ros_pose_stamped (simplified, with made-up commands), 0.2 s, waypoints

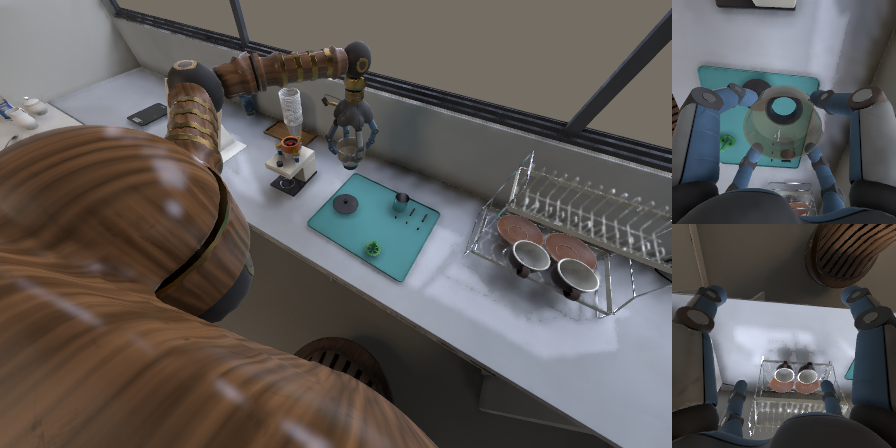R 365 -469 1302, 0 0 -100, 61 79 0, 195, tips 0 -110 179, 109 0 179, 0 109 179, -109 0 179. L 719 411 1117, 0 0 -100, 64 77 0, 106, tips 0 62 179, 63 0 179, 0 -63 179, -63 0 178. Base. Camera 94 41 1647, 47 33 -82, 57 -82 0
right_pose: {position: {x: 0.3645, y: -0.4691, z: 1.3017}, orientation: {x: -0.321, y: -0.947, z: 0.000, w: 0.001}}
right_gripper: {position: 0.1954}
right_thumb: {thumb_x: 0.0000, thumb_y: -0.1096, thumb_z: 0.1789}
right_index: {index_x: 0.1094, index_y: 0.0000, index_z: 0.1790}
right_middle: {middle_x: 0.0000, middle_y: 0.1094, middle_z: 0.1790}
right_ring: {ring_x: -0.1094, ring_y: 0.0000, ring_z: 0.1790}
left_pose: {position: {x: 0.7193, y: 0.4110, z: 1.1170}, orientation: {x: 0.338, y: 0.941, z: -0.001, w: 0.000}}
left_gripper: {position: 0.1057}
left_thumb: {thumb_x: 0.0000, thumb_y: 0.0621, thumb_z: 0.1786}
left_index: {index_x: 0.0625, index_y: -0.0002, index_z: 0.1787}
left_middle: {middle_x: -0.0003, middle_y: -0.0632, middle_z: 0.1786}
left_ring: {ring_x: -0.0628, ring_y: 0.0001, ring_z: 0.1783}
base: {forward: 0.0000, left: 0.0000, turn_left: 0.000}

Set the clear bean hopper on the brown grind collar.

right_pose: {position: {x: 0.3647, y: -0.4695, z: 1.3026}, orientation: {x: -0.321, y: -0.947, z: 0.000, w: 0.001}}
left_pose: {position: {x: 0.7066, y: 0.4580, z: 1.1359}, orientation: {x: 0.337, y: 0.941, z: -0.001, w: -0.002}}
left_gripper: {position: 0.0909}
left_thumb: {thumb_x: 0.0000, thumb_y: 0.0494, thumb_z: 0.1761}
left_index: {index_x: 0.0440, index_y: -0.0001, index_z: 0.1752}
left_middle: {middle_x: -0.0001, middle_y: -0.0444, middle_z: 0.1750}
left_ring: {ring_x: -0.0450, ring_y: -0.0001, ring_z: 0.1748}
